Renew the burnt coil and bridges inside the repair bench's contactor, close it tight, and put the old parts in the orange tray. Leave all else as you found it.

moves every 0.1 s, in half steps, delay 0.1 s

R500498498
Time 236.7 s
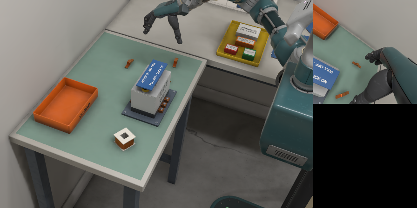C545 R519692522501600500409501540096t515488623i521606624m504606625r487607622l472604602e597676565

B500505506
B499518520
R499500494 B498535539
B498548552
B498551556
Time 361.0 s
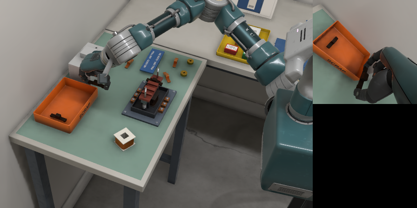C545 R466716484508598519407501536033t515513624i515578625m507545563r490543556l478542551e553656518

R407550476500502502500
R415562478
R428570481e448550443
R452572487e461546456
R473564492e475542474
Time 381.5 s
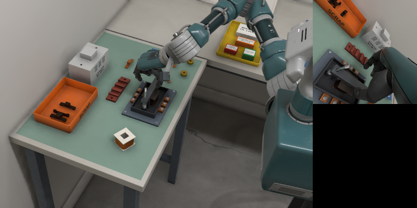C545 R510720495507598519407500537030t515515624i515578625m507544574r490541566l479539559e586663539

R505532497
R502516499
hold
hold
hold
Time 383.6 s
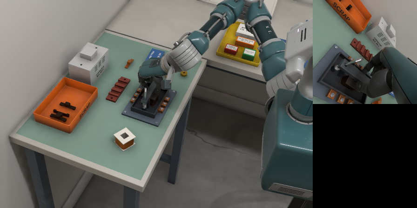C545 R511726495508598519407500537008t515529625i516561626m507544574r490541566l479539559e585665539

Rt501514496m500500497r500500497l501500497
Ri502486495m500500497r500500497
Rm500500497r500500497l501500498
Rm500500497r500500497l500500498
hold
Rm500500497r500500497l500500498
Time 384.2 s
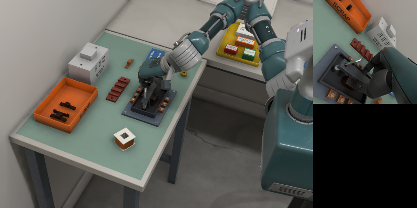C545 R511726495508598519407500537007t515530624i516559625m507544568r490541560l479539554e585665539

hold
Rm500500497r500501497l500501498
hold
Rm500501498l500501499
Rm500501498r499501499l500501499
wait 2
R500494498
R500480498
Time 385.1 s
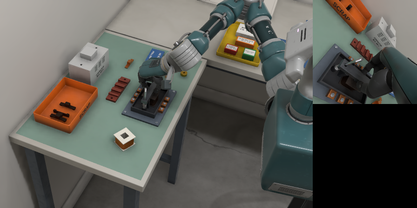C545 R511726495508598519407501537008t515530624i516559625m507545563r490542556l478541551e585665539

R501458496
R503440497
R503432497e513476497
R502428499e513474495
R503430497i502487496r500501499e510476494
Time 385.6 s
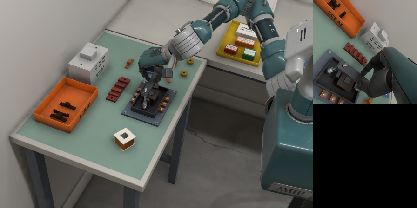C545 R511714495508598519407500537000t516538622i517551623m507545563r490542556l478541551e587662539

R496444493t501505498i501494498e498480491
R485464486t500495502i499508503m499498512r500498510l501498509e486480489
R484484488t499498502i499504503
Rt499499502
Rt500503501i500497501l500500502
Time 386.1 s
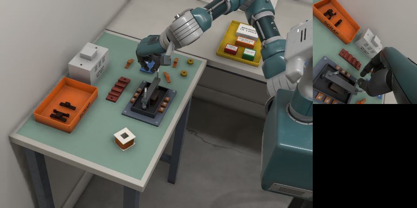C545 R509703493508598519407501537000t515536624i516555625m506543573r490540565l479539559e585656536

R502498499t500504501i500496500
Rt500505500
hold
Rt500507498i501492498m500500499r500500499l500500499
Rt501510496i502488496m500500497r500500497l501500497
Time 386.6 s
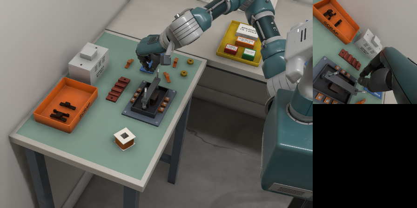C545 R509703493508598519407500537000t515540625i516552626m506543574r490540566l479539560e585656536

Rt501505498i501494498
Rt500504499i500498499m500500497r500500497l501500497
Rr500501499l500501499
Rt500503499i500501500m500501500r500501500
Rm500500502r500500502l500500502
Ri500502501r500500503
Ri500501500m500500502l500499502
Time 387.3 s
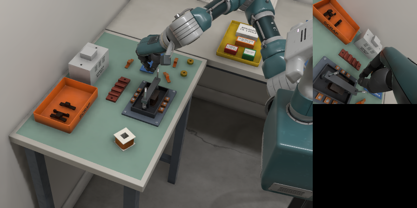C545 R509703493508598519407500537000t514538625i517549625m506543572r490540564l479540557e585656536

Rt500505499i500499500r500500501
Rt501507498i501497499m500500499r500500499l500500499
R508508502t501503499i500501500m500500499
R517520508t500492500i499510501m501500500r500500501l501500500
R519528508t500483500i498518500m500500502l501500502
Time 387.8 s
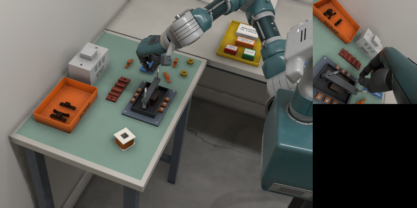C545 R510704494508598519407500537000t515540624i517552626m506543572r490540564l478539558e586656536

R512530503t500482500i498519500
R504530499i499512499l500500501
R500528498t500495500
R500526498t500499500
R503526497
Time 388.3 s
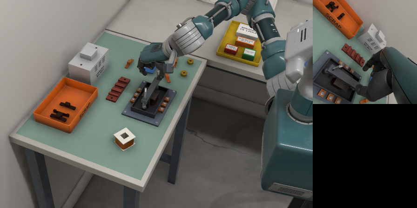C545 R511712495508598519407500537021t515521624i515572625m506543574r490540566l479539560e587661538

R503526497
R500524498
R500526498
R502526499e501506502
R502526499
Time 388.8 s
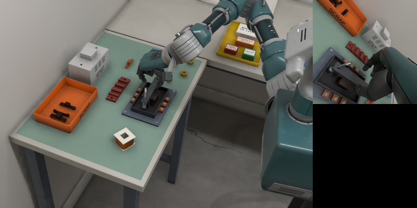C545 R512720495508598519407500537021t515522624i515572625m506543574r490540566l479539560e586663539

R500524498
R501524496
R501524496
R502516499
R502506499
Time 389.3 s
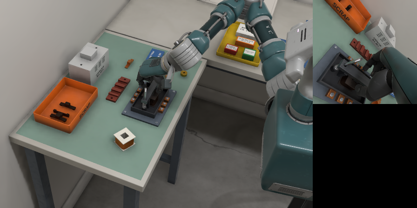C545 R512726495508598519407501537021t515522624i515572625m506543574r490540566l479539560e585665539

hold
hold
Rt500504500i499498500
Rt500505500i499497500
Rt500505500i500496500
Rt500504500i500496500
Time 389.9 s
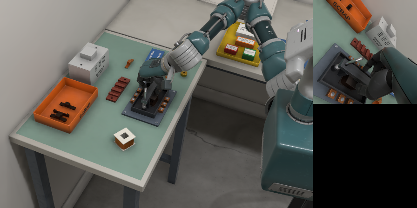C545 R512726495508598519407500537016t515525624i515570625m506543574r490540566l479539560e585666539

Rt500504500i500496500
Rt500504500i500496500
Rt500504500i500496500
Rt500501500i500496500
R500500498t500499500i500496500
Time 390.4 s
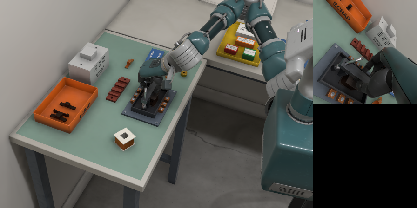C545 R512726495508598519407500537008t515530625i515565625m506543574r490540566l479539560e585666539

Rt500498500i501495500
Rt500505499i500497499
Rt501511497i501492497m500500498r500500498l500500498
Rt501516495i502487495m500500497r500500497l501500497
Rt501514496m500500497
Rm500500497r500500497l501501497
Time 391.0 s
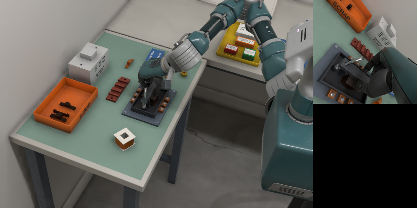C545 R512727495508598519407501537006t515531624i515562625m506544572r490540564l479539558e585666539

Rm500500497r500500497
Rm500500497l500500498
Rm500500497r500500497l500500498
hold
Ri502487496m500500497r500501497l500501498
hold
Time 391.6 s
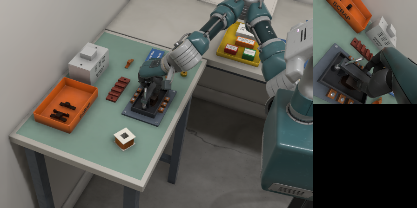C545 R512727495508598519407500537006t515532624i515561625m506544567r490540559l479540553e585666539

R500494498m500500497l500501498
R500488498r500501499
R500472498
R503458497m500501499r499501499l500501499
R503450497
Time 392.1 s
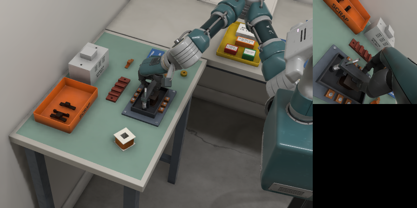C545 R511723495508598519407500537006t515531624i515561625m506544564r490542557l478541551e586665539

R501450496e511482498
R500450498e511482498
R502450499e511484498
R502450499e509486498
R499454496e503484495
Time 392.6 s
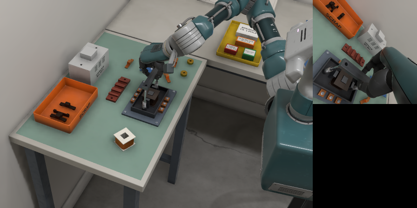C545 R512711495508598519407500537007t515531624i515561625m506545563r490542556l478542551e588661538

R490458490
R476472480
R451498464
R432524449
R421544443
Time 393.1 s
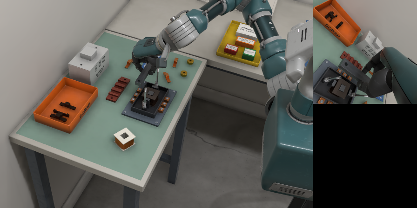C545 R504705490508598519407501537007t515531624i515561625m506545563r490542556l478542551e582655535

R422556445500502502500e412498453
R426564448e415506450
R430570449
R435576452
R442580458
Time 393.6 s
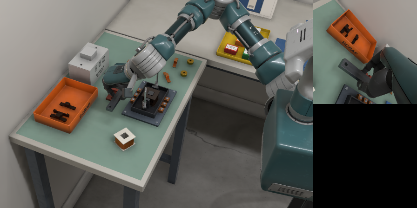C545 R484722477508598519407501538007t515531624i515561625m506545563r490542556l478542551e558655522

R456578469e445536463
R472568479
R488550489501502502500
R499532496
R502514499
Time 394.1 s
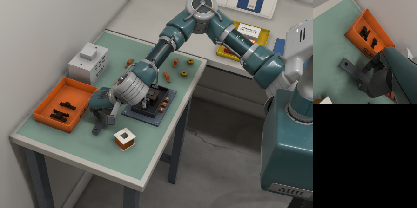C545 R475740471508598519408500538007t515531624i515561625m506545563r490542556l478542551e545664514

hold
hold
Rt501509497i502491497r500501500
Rt500502500i500498500r500501500
Rt500499500i500501500r500499500
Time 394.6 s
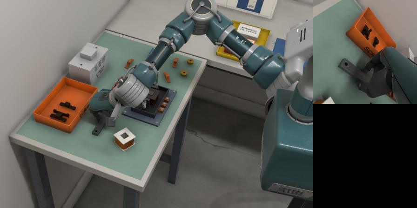C545 R475740471508598519408500538007t515531624i516562625m506545563r490543556l478542551e545665514

Rt500499500i499501500r500499500
Rt500498500i500502500
Rt500497500i500502500
Rt500492500i500508500m500500502r500499502l500499501
Rt501485500i500515500m500501504r500497503l501498505
Rt501479499i500522499m500499507r500499506l500499504
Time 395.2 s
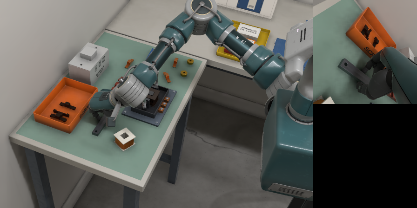C545 R475740471508598519408500538016t514525624i515568625m506545564r490541557l478541551e545665514

Rt501477499i500523498m500500506l501498504
R500500498t501481498i500510499m500499505r500500503l501499504
R500500498t501488499i500500501m500499504r500500502l501499504
Rt500502500i500495501m500499503r500500502l500500502
Rt499508502r500500502l500500502
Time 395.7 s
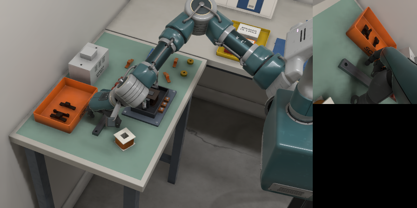C545 R475741471508598519408500538053t516498623i515588625m506544573r490540563l479539558e545665514

R502490499t499509501r500500502
R502462499t500505501i500496500
R506430501t500508500i500491500m500500499r500501499l500500499e519466506
R517406508500498500500t500501500i500501500m500500501r500500501l501500500e532452512
R529396515m500500501r500500501
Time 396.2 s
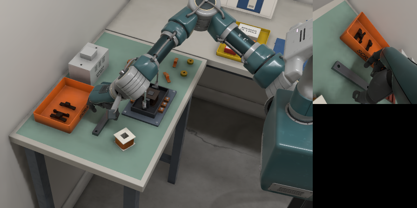C545 R476731471508598519408500538037t515510624i515580625m506544573r490540565l478539559e547662514

R547400527502500499500t500498500i500505500
R561414537502500499500
R576436546
R586460555502498499500e585494557
R591490558e589510558
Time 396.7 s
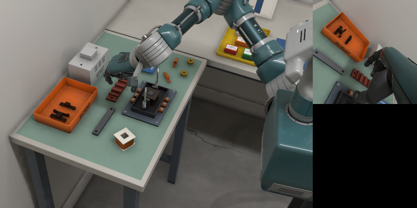C545 R491709481508598520407500538041t515508624i515585625m506543575r490540566l479539560e562652524

R588518555502500499500e585530557
R577552549e571546549
R559576538502500499500e553550539
R538588523e527546525
R519584508
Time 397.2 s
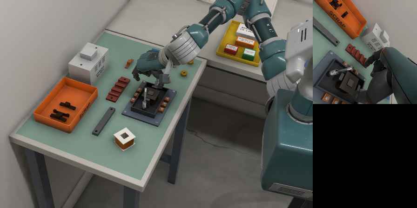C545 R510720494508597522407500537041t515508624i515585625m506543575r490540566l479539560e583660537

R506566499
R502546499
R502522499
hold
hold
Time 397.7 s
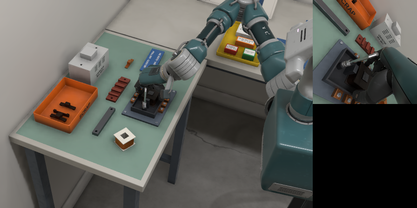C545 R512733495509597522407500537041t515508624i515585625m506543575r490540566l479539560e582667539

R500498498
Rt500505500i500495500
R500498500t500510500i500490500
Rt500512500i500488500
R500498498t500511500i500488500
Rt500501500i500495500
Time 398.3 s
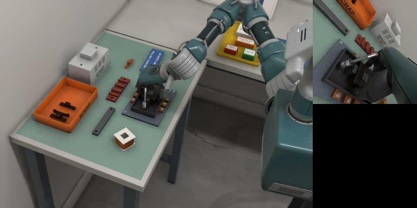C545 R512733495509597522407500537027t515518624i515575625m506543575r490540566l479539560e582667539

R500498498t501502499i501495499m500500499
Rt501510498i501488498m500500497r500500497l500500498
Rt501519496i502482496l500500497
Rt501520496m500500497r500500497
R500494498t501522496i502480495m500500497r500500497l501500497
R500486498m500500497r500500497
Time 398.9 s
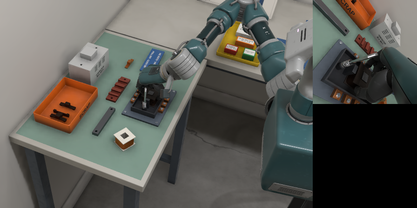C545 R512733495509597522407500537025t515518624i515572625m506544571r490540563l479539557e582667539

R501464496m500500497r500500497l501501498
R503444497i503480495m500500497r500500497l500500498
R502430499e517474498
R494426499m500500497r500501497l500500498e512470494
R470424497e493466486
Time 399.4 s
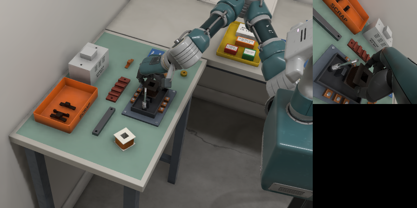C545 R511721495508597522407500537025t515518624i515573625m506544567r490540559l479539554e584663538

R443426497
R418434498m500501498r500501499l500501499
R406446499
R398458499e439474461
R394466498r499502499l500501499e434478456
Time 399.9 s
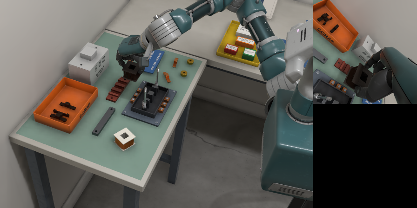C545 R492705496509597522407500537025t515518624i515573625m506545563r490541557l478540552e576655532

R394476498e431488453
R391488500e429500451
R391506500e428510448
R398526499502498500500e427522450
R410552500e434534456
